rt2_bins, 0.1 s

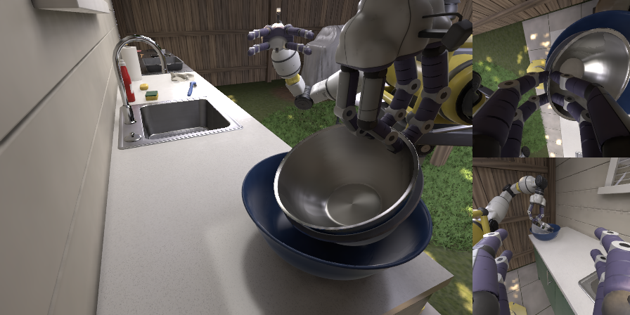R 573 -121 321, -2 100 -7, 100 2 -2, 202, tips 29 -117 235, 29 116 235, -29 116 235, -29 -116 235. L 385 522 230, -29 -8 -95, 89 33 -30, 0, tips 29 11 234, 29 -11 234, -29 -11 230, -29 14 231. Camera 620 974 427, 11 -86 -51, -99 -12 -1

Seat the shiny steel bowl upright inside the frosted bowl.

0 128 128 128 128 128 128 0 128 128 128 128 128 128 128 128 128 128 128 128 127 128 125 130 122 128 255 128 128 128 128 128 128 128 128 128 128 128 128
